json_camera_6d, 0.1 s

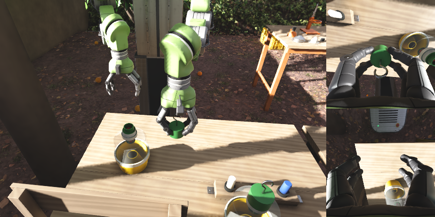R -161 -75 845, 1 80 60, 100 5 -8, 91, tips 18 -54 147, 18 53 147, -18 54 147, -18 -54 147. L 41 58 608, 1 80 60, -100 -1 2, 30, tips 19 23 146, 18 -23 146, -18 -24 146, -18 24 146. Base. Camera 1447, -1 -80 -60
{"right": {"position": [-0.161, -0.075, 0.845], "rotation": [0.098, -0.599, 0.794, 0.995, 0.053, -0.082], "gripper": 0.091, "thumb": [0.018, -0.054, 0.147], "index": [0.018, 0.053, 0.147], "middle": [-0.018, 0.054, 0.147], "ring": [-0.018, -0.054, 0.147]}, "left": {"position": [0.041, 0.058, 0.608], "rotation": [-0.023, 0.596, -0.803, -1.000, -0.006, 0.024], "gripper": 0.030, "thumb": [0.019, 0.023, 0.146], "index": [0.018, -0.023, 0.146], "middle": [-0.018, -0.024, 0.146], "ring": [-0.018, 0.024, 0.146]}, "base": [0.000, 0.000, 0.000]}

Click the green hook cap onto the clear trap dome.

{"right": {"position": [-0.161, -0.075, 0.845], "rotation": [0.098, -0.599, 0.794, 0.995, 0.053, -0.082], "gripper": 0.092, "thumb": [0.018, -0.054, 0.147], "index": [0.018, 0.054, 0.147], "middle": [-0.018, 0.055, 0.147], "ring": [-0.018, -0.055, 0.147]}, "left": {"position": [-0.008, 0.032, 0.595], "rotation": [-0.023, 0.598, -0.801, -1.000, -0.013, 0.019], "gripper": 0.015, "thumb": [0.019, 0.014, 0.143], "index": [0.018, -0.009, 0.141], "middle": [-0.018, -0.010, 0.142], "ring": [-0.018, 0.009, 0.141]}, "base": [0.000, 0.000, 0.000]}
